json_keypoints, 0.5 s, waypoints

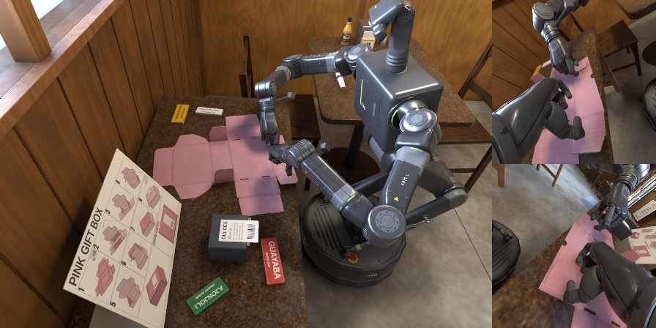R 429 -91 5, 0 8 -100, 0 100 8, 25, tips 17 19 106, 17 75 108, 6 43 74, -10 40 66, -21 39 60. L 430 79 43, 3 -14 -99, -20 97 -14, 27, tips 17 -18 107, 16 -77 108, 6 -44 75, -10 -40 66, -22 -39 59. Base. Camera 690 922 899, -10 -71 -70, -99 15 0
{"right": {"points": [429.0, -100.9, 124.5, 429.2, -113.6, 3.0, 429.3, -68.3, 6.8], "thumb": [16.7, 18.7, 106.4], "index": [16.6, 75.0, 107.8], "middle": [6.2, 43.3, 74.1], "ring": [-9.8, 39.7, 66.2], "little": [-21.5, 38.9, 59.6]}, "left": {"points": [426.1, 96.0, 161.8, 424.9, 101.7, 39.6, 434.2, 56.4, 46.4], "thumb": [16.9, -18.4, 107.0], "index": [16.1, -76.5, 108.4], "middle": [6.5, -43.7, 74.7], "ring": [-10.1, -40.2, 66.2], "little": [-21.6, -38.9, 59.4]}, "base": [0.0, 0.0, 0.000]}

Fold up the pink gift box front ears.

{"right": {"points": [428.6, -101.7, 120.9, 429.1, -114.7, -0.6, 429.1, -68.1, 3.4], "thumb": [15.7, 16.7, 107.4], "index": [16.5, 75.6, 107.0], "middle": [6.2, 43.2, 74.1], "ring": [-10.0, 39.8, 65.9], "little": [-21.1, 38.9, 60.0]}, "left": {"points": [428.7, 177.4, 126.8, 429.1, 163.9, 5.3, 429.1, 119.9, 18.9], "thumb": [17.4, -18.0, 107.1], "index": [16.3, -75.8, 107.3], "middle": [6.5, -43.8, 74.8], "ring": [-10.2, -40.3, 66.0], "little": [-21.2, -38.9, 59.8]}, "base": [0.2, -0.3, 0.000]}
